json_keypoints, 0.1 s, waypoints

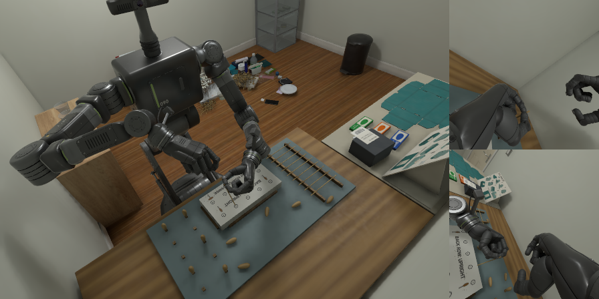R 490 -121 297, 33 5 -94, 74 61 29, 19, tips 16 23 106, 17 70 107, 6 44 74, -10 40 66, -21 39 59. L 509 -81 206, -15 -99 4, -99 15 -1, 0, tips 18 -39 106, 19 -52 108, 7 -45 64, -10 -42 58, -22 -41 52. Base. Camera 929 -308 878, -59 35 -72, 60 80 -10
{"right": {"points": [450.1, -127.2, 410.2, 475.3, -132.7, 291.4, 503.9, -109.1, 302.7], "thumb": [16.5, 23.1, 106.1], "index": [17.0, 70.1, 107.4], "middle": [6.2, 43.6, 74.4], "ring": [-10.1, 40.0, 65.7], "little": [-21.2, 39.4, 59.3]}, "left": {"points": [527.4, 38.0, 201.6, 499.2, -79.0, 205.9, 518.9, -82.1, 206.1], "thumb": [17.6, -39.2, 106.4], "index": [19.0, -51.9, 108.1], "middle": [6.7, -44.6, 64.1], "ring": [-10.4, -41.7, 57.7], "little": [-21.7, -41.1, 52.3]}, "base": [0.0, 0.0, 0.000]}

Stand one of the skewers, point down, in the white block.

{"right": {"points": [450.1, -126.7, 410.2, 475.0, -132.9, 291.3, 504.5, -109.3, 302.8], "thumb": [16.5, 22.6, 105.9], "index": [16.6, 70.8, 107.9], "middle": [6.2, 43.6, 74.3], "ring": [-10.6, 39.9, 66.5], "little": [-20.9, 39.5, 59.3]}, "left": {"points": [526.5, 13.9, 185.2, 498.7, -102.4, 199.7, 518.4, -105.3, 200.2], "thumb": [17.6, -42.5, 104.6], "index": [19.9, -47.5, 105.1], "middle": [6.7, -44.7, 64.0], "ring": [-9.7, -41.1, 58.3], "little": [-21.1, -40.7, 52.3]}, "base": [-0.2, 0.1, 0.000]}
